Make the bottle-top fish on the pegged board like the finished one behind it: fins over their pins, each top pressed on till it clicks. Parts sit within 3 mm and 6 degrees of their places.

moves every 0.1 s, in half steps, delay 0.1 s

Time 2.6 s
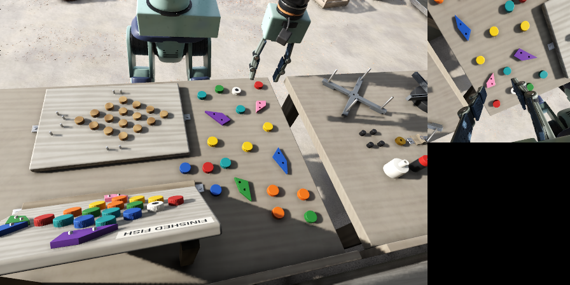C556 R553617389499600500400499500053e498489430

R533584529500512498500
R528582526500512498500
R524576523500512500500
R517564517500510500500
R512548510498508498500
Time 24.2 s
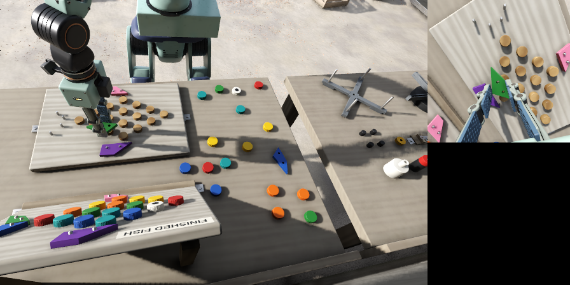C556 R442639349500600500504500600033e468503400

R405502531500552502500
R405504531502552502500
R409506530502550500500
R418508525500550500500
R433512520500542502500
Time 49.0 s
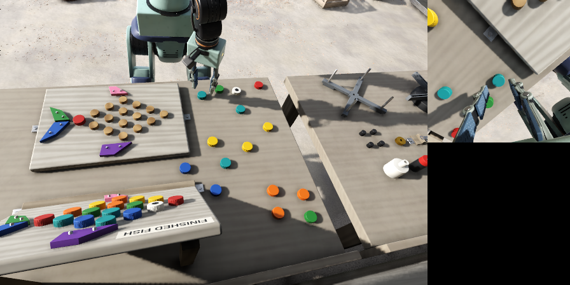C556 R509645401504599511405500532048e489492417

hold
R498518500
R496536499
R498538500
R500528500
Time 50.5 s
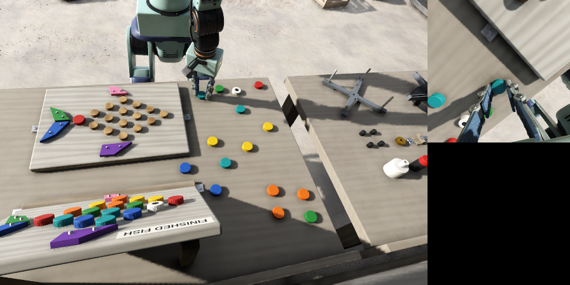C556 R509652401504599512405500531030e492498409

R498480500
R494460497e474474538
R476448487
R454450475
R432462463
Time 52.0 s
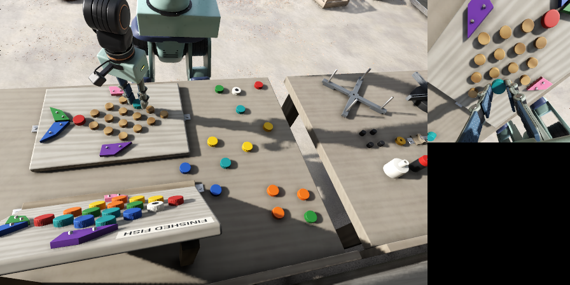C556 R457639372504599512405500531030e464496411

R410504448
R415506453
R423508457
R437512466498500500500
R454514475
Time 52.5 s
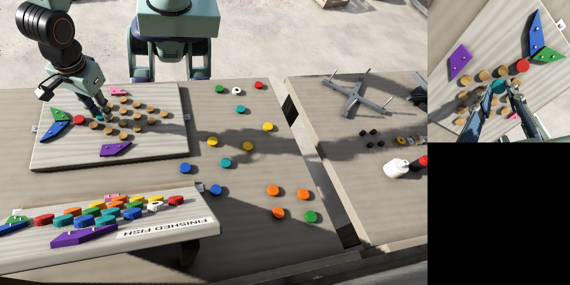C556 R434641360504599512405500531030e453503404

R476508487
hold
R502500500
hold
hold
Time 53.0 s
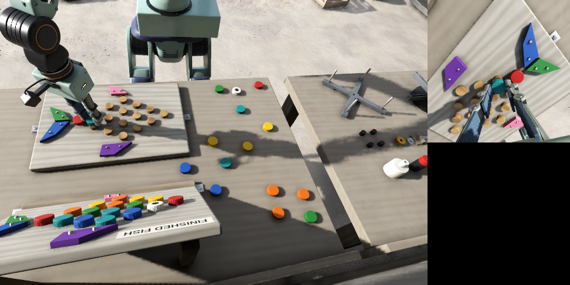C556 R430642357504599511405500531030e449506402

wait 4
R500506498
R499512496
R499516494
R499518494
R498526498
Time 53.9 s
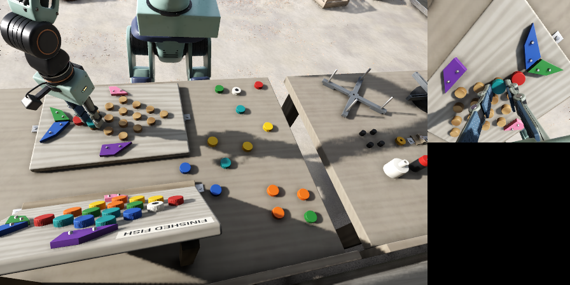C556 R430644357504599512405500531030e448508400

R500534500
R500524500
R500522500
R500510500
R500498500
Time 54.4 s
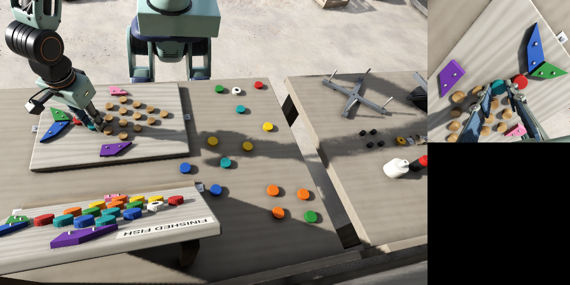C556 R430648356504599512405500531031e448510398

R500496500
hold
hold
R500496500500500500510
R500496500500500500505
hold
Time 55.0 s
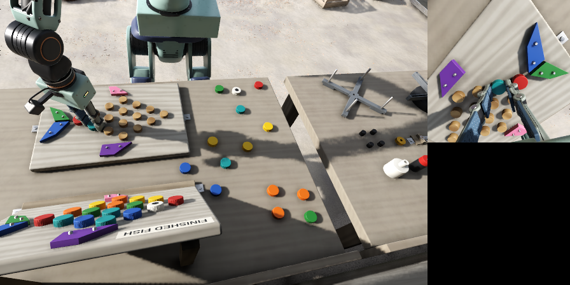C556 R430648356504599512405500531030e448509399

hold
R502490500e497494507
R504472499
R520464492500500500513
R549470479498500502500
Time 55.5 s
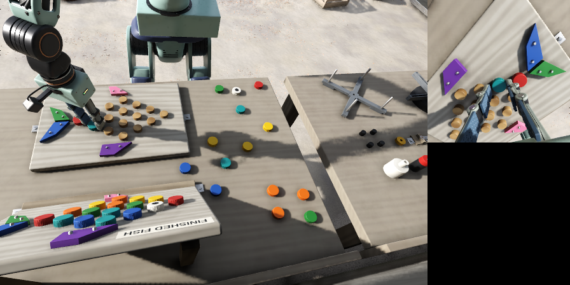C556 R430645356504599511405500531035e448507401

R573480467496500501500
R588490464496500501500
R591496460496500501500
R595498459496500501500
R595500459496500501500
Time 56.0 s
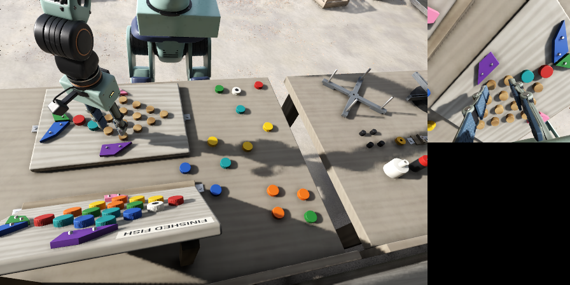C556 R447639349503600508405500531048e459504400

R593502459496500501500
R593500459496500501500
R593500461496500501500
R593500459496500501500
R593500459496500501500
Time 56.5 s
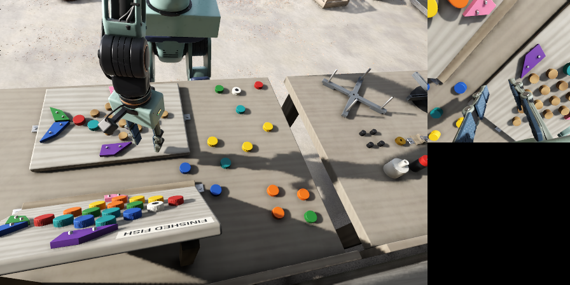C556 R475639337501600504405500531048e472507395

R591500458494500501500
R593500459494500501500
R593500459
R593502461496500499500
R593502459494500501500
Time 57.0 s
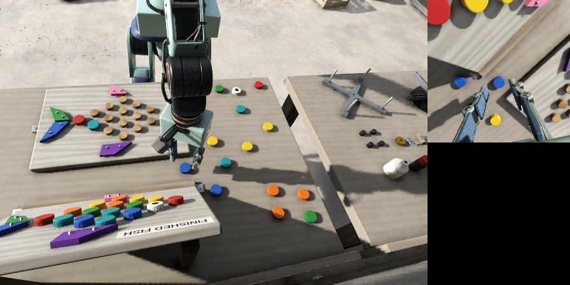C556 R501639325499600501405499531048e486512390

R593500459494500501500
R591500460494500501500
R591500458494500501500
R593500459494500501500
R593502459
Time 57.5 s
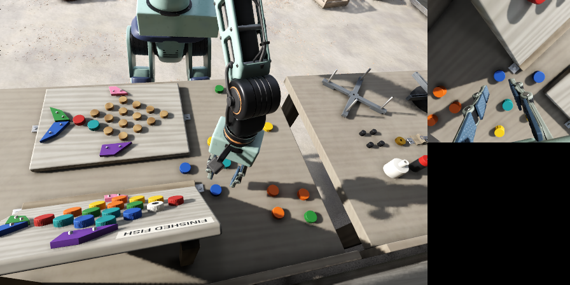C556 R524639316498600496405499531048e500522386

R593502459494500501500
R593504459
R589508460494500501500
R583514461494500501500
R569518468
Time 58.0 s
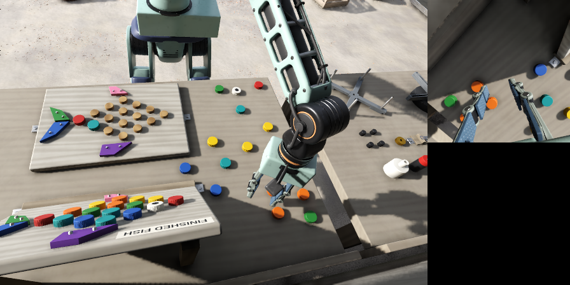C556 R552640304496600492405499532048e515540382

R554522476496500499500
R532518484
R514508492496498499500
R503500496
hold
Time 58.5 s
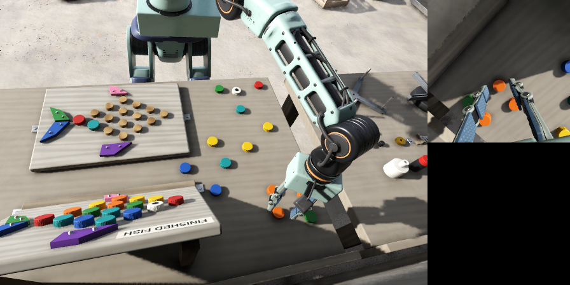C556 R564645298496599490405499532048e522559380

R500500498
R500510498
R500528498
R498538498
R498534500
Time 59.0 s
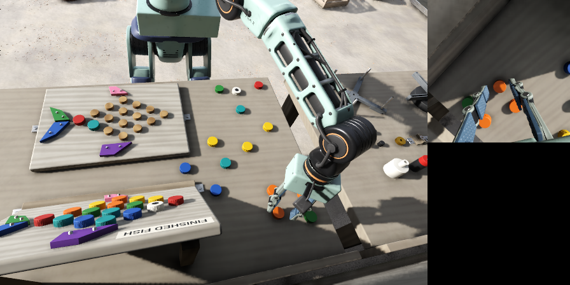C556 R564647298496599488405500531048e522560380

R500522500
R500510500
hold
hold
R500500500500502500460
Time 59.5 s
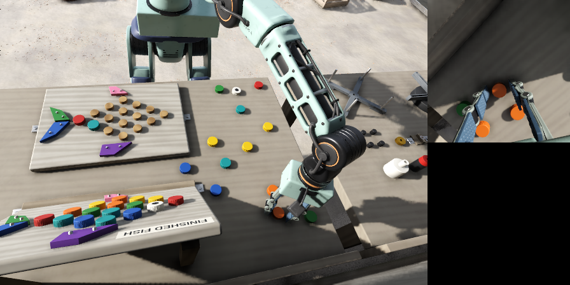C556 R564652298496599488405500531048e522563379

R500500500500502500460
R502500500500500500460
R500500500500500500460
R500500500500500500469
hold
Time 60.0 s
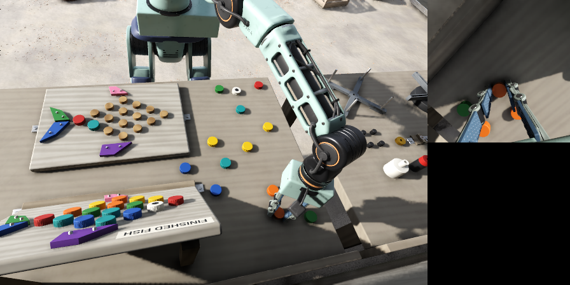C556 R564652298496599488405500532031e522563379

R500490500
R498470502
R486452508
R464444520
R439452533
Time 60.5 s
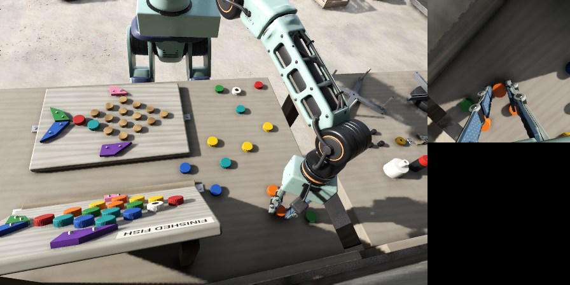C556 R563647298496599488405500532031e521556380

R416468545e449380523
R405486551
R402496555
R404500555
R404502553
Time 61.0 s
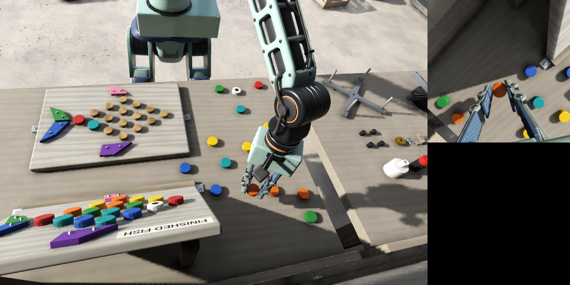C556 R543639308497599487405501532031e509526386

R404502553
R402500553
R403500551
R405500551
R405500551
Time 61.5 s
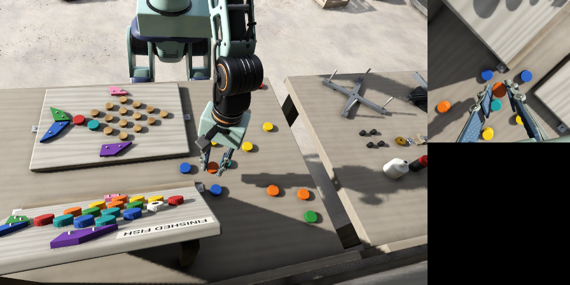C556 R514639324497599488405501531031e496511394

R405500551
R403500551
R403500551
R405500551
R405500551
